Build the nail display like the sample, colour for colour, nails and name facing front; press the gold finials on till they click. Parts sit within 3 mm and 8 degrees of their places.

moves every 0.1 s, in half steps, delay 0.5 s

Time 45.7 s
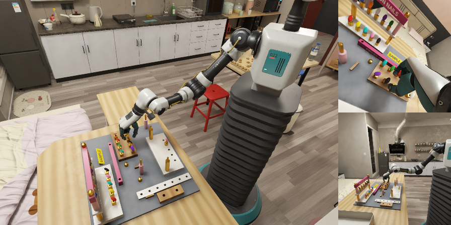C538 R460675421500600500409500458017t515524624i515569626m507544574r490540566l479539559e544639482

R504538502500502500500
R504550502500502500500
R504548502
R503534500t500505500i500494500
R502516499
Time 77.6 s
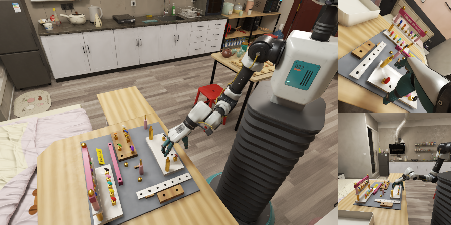C538 R517675402494600499410495457096t515489623i523603625m506603626r490540566l479539560e589654473

R512446483500466497500t500512500i500488500m500488500
R517464476500450497500t500512500i500489500m500488500
R521482468502434499500t500511500i500490500m500488500
R524494463502424499500t500509500i500495500m500495500
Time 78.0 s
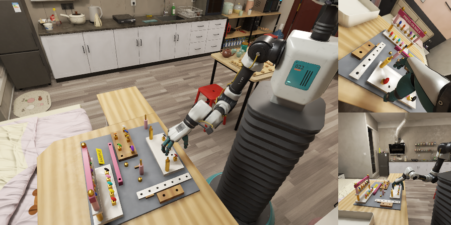C538 R517673402495600499410495457083t515497624i524593626m506597625r490540566l479539560e588653472

R526500459502416496500t500502500i500496500m500495500
R525506457502414496500t500503500i500498500
R525520457502414496500t500502499i500497499m500497499
R526536456502416499500t500502500i500499500m500499500
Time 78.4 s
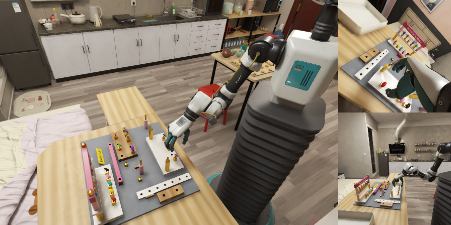C538 R519663399496600498421495439055t515511625i524580625m506582626r490540566l479539560e580651474

R526558459502418499500
R524574460502424499500
R521578468502436499500
R517568476500452500500
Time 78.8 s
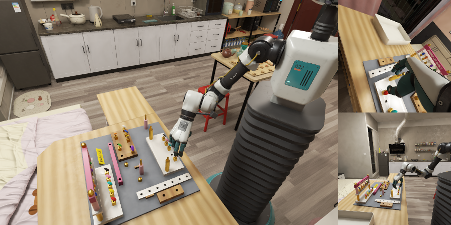C538 R523663392498600498464498407041t515518625i524574626m506575626r490540566l479539560e570645478

R512550486500470500500
R508530494500486500500
R504512499
hold
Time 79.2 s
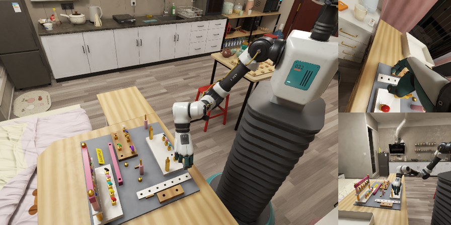C538 R528674384500600500519500402038t515520625i524573626m506574626r490540566l479539560e567646467

hold
hold
hold
hold
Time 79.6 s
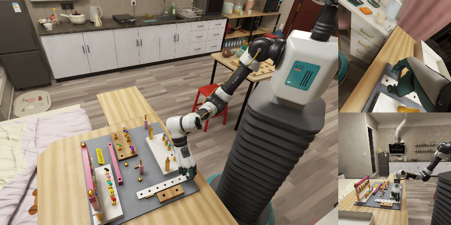C538 R530685380501600500541500409038t515520625i524573626m506574626r490540566l479539560e570647458

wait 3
R501500502
R501504502
R503508500
R503510498
R502510499
R502508499
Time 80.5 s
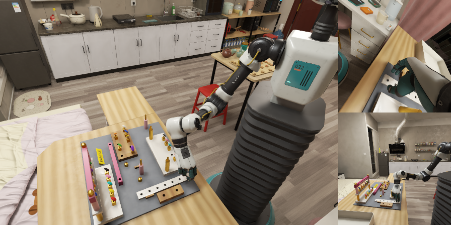C538 R530686380501600500542500409038t515520625i524573626m506574626r490540566l479539560e570647459

R503508500
R503510500
R503510500
R502510499
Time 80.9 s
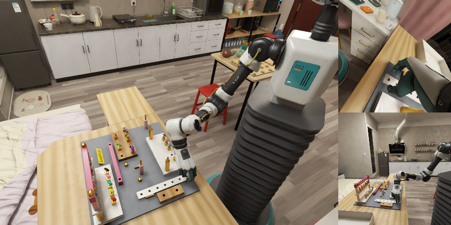C538 R530688380501600500542500409038t515520625i524573626m506574626r490540566l479539560e570647458

R502508499
R503510500
R503508500
R503506500
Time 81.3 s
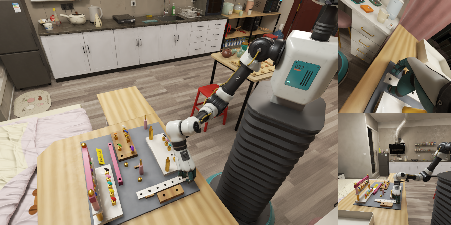C538 R530691380501600500542500409038t515520625i524573626m506574626r490540566l479539560e571648458

R502502499
R503496500
hold
hold
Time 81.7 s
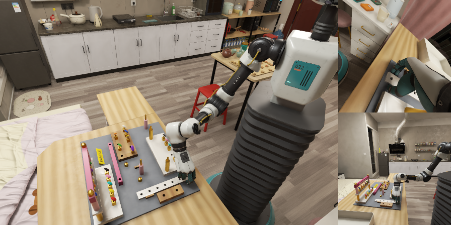C538 R530693380501600500542500409038t515520625i524573626m506574626r490540566l479539560e571648458

R502498499
hold
hold
Rt500505500i500494500m500495500
hold
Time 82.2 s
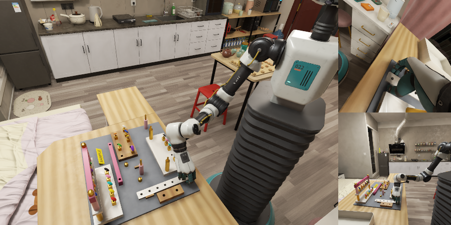C538 R530693380500600500542500409038t515520625i524573626m506574626r490540566l479539560e572648458

Rt500506500i500494500m500494500
Rt500506500i500499500m500494500
Rt500501500m500497500
Rt500507498i499496499m500497499r500500499l500500499
Rt501512496i499493498m500495497r500500497l501500497
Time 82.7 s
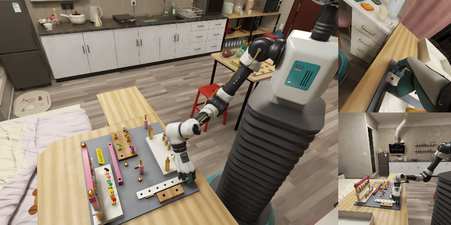C538 R530693380500600500542500409033t515522625i524570626m506571626r490540566l479539560e572648458

Rt501517496i499492498m500493497
Rr500500497l501501497
Rt501515496r500500497l501500497
Rr500500497l500500498
Rr500500497l500500498
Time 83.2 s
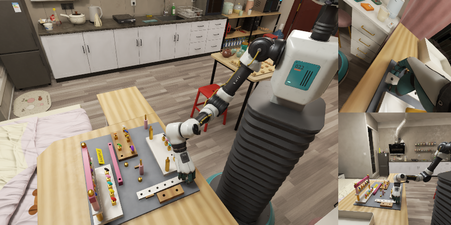C538 R530693380500600500542500409029t515524625i524567626m507568626r490540566l479539559e572648458

hold
Rr500501497l500501498
hold
hold
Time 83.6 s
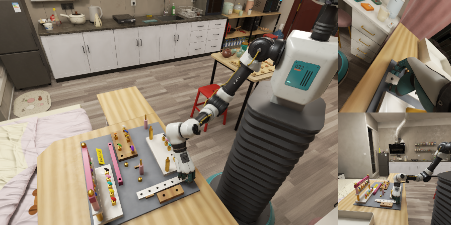C538 R530694380501600500542500409027t515525624i524567625m507567625r490540561l479539555e572648458

Rr499501499l500501498
R502496499498504501500
R502496499498510501500
R503496500500514500500r500501499
R503496500500518500500
R503496500501520502500
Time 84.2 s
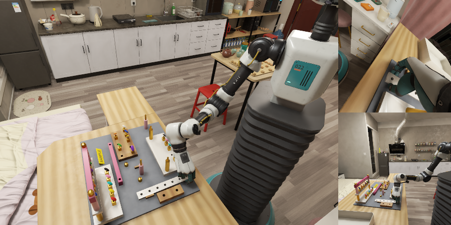C538 R530694380501600500542500409027t515525624i524567625m507567625r491541558l479540553e572648458

R503496500501518502500
R501498502500512500500
R500498500500506500500t504514497m499492497r500501499
hold
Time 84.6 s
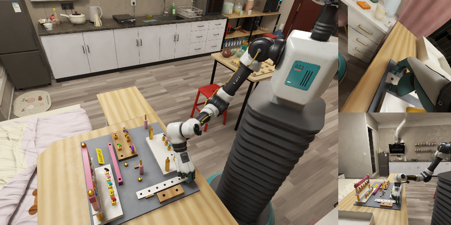C538 R530693380500600500537499407027t514525624i524567625m507568625r490541557l478541551e573649459

R502496499
hold
hold
R503496500500504500500
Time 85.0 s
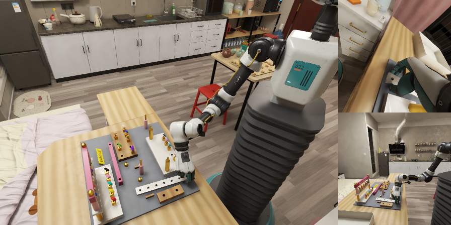C538 R530693380500600500527500404027t514525624i524567625m507568625r490542556l478541551e575650460

R503496500500506500500
R503498500500506500500
R503498500500506500500
hold
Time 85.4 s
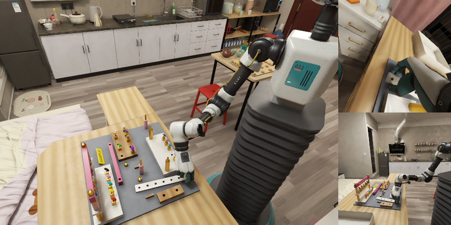C538 R530693380500600500525500403027t515525624i524567625m507568625r490543556l478541551e575650460

R502496499
R502496499
hold
hold
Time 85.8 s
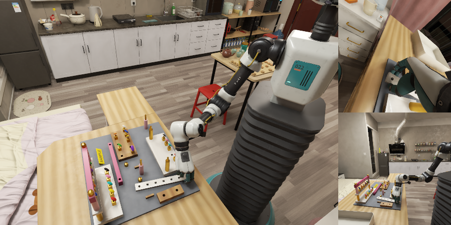C538 R530693380500600500523500403027t515525624i524567625m506568625r490543556l478541551e575650461

Rt501508499i500496499m500496499
Rt499500500i500499500m500501500
Rt500498500i500502500m500502500
Rt500496500i500505500m500504500
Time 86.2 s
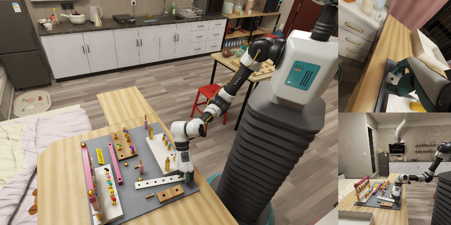C538 R530693380500600500521500402027t515525624i524567625m506567625r490543556l478541551e576650461

Rm500504500
Ri500504500r500500501l500500501
Rm500502500r500500503l500499503
Rr500497505
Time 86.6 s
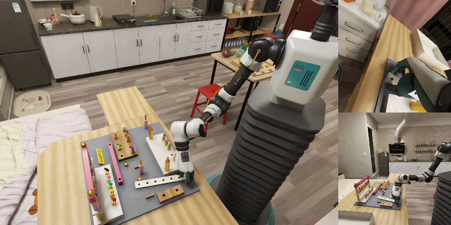C538 R530693380500600500521500402028t515524625i524567625m507567625r490543556l478541551e576650461

R503490500r500498506l501498506
R503476500r500499503l500500504
R503462500r500500502l500500502
R502454499r500500502l500500502
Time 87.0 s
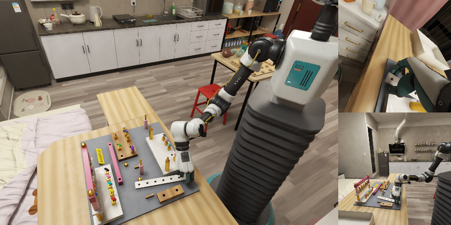C538 R530693380500600500521500402037t515520625i524572625m507572625r490543556l478541551e576650461

R500458490t500498500i500503500m500503500r500499503
R496474475r500500502
R486490450r500500502l501500501
R471498426
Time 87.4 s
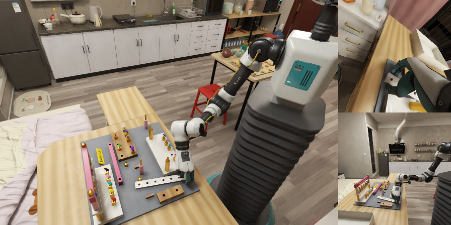C538 R530692380500600500521500402038t515520625i524573625m507573625r490540562l478539557e575650461

R455496418500498500500
R438496432500498503500l500500501
R421496465500498503500
R411496504498498501500
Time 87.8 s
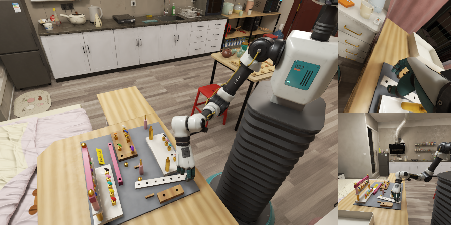C538 R529685378500600500521500402042t515519625i524575625m507575625r490540565l478539558e574649459

R415494537498498501500
R426496554
R447498550
R471500531
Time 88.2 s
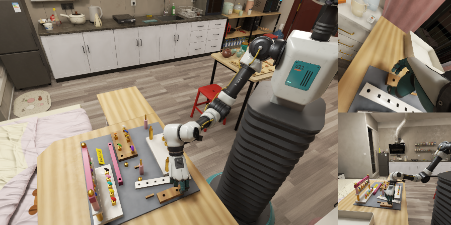C538 R521685364500600500522500402043t515518625i524576625m507576625r490540566l479539559e569644442

R490502513
R501500504
hold
hold
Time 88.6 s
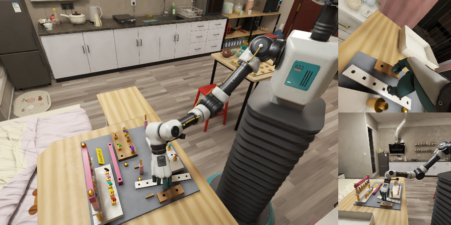C538 R505685367500600500523500403043t515518625i524576625m507576625r490540566l479539560e558636441

hold
hold
hold
hold
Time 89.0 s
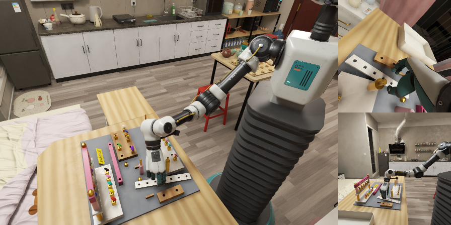C538 R499685373500600500523500403043t515518625i524576625m507576625r490540566l479539560e555635443

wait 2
R504498502
R504504502
R502508503
R501508502
R501508502
R503508500500502500500
R504508502
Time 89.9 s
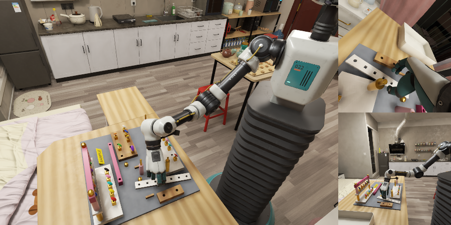C538 R499686373500600500523500403043t515518625i524576625m507576625r490540566l479539560e555635443

R504510502
R501510502
R503508500
R503506500
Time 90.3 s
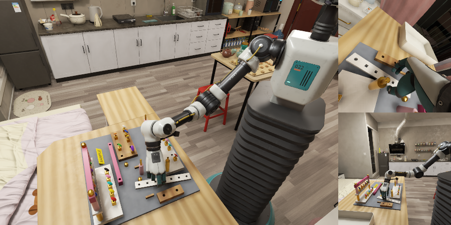C538 R499688374500600500523500403043t515518625i524576625m507576625r490540566l479539560e555635443

R503508500
R501508502
R503504500
R504502502
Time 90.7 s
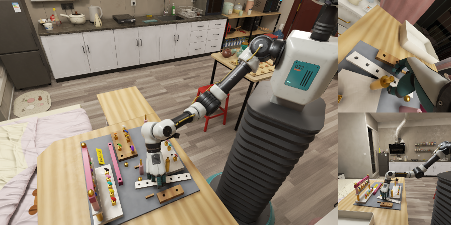C538 R500690374500600500522500402043t515518625i524576625m507576625r490540566l479539560e556635443

R504500502
R501500502
R503502500
R503496500t500505500i500495500m500495500
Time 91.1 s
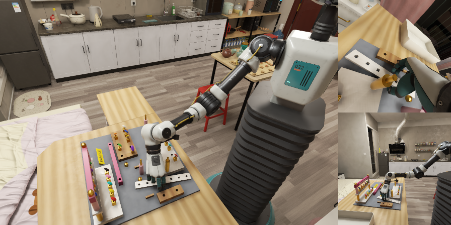C538 R499693374500600500522500402043t515518625i524576625m507576625r490540566l479539560e556635442

hold
Rt500505500i500495500m500495500
Rt500505500i500495500m500495500
Ri500495500m500495500
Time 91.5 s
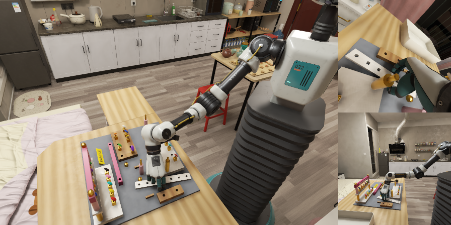C538 R499694374500600500522500402043t515518625i524576625m507576625r490540566l479539560e556635442

Rt499505500i500494500m500495500
Rt500503499i500499499m500499499
Rt500509498i499497499m499497499r500500499l500500499
Rt501514496i499495498m499495498r500500497l500500497
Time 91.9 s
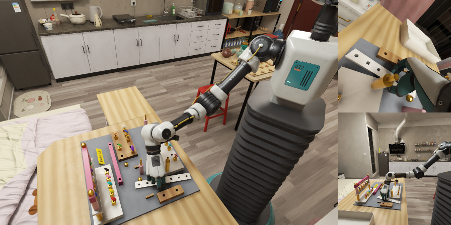C538 R499694374500600500522500402035t516521625i524572625m507572625r490540566l479539560e556635442

Rt501516496i499493499m500494498l501500497
R503486500i499492498m500493497r500500497
R503474500r500500497l501501498
R503448500l500500498
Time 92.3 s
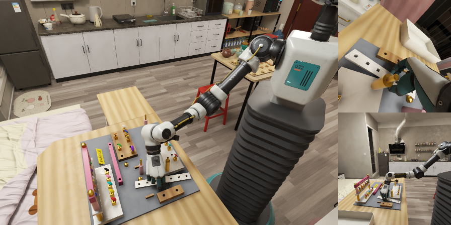C538 R499693374500600500522500402030t515523625i524568625m507568625r490540566l479539560e556635442

R503424500m500493498r500500497l500500498
R502402506500508500500r500500497l500500498
R502396512500518500500
R498402527502538499500r500501498l500501498
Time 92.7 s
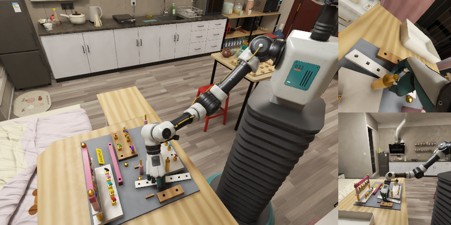C538 R499693374500600500522500402027t515525624i524568625m506568625r490540562l479539557e556635442

R497414538500558497500
R497434554500576497500
R495452565498590497500r499501499l500501498
R495470573498592497500
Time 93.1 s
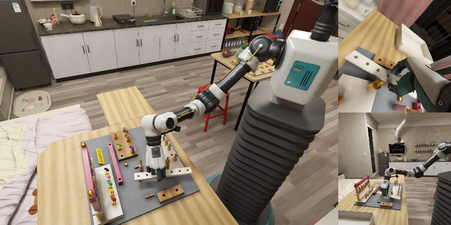C538 R499678374500600500519500402027t515525624i524567625m507568625r490540559l479540554e554635446

R494486576498588497500
R492494580499582498500r500501499
R492496586499574498500
R490496587499562498500
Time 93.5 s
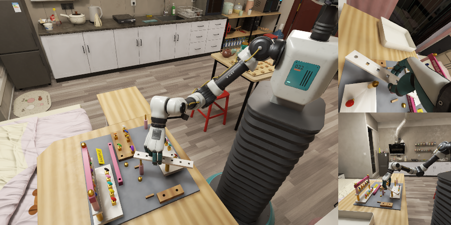C538 R498663383501600500477500403027t515525624i524567625m507568625r491541557l479541552e554637459

R492498583500548497500
R495500565500530497500
R496500547499518498500
R499504524500508500500
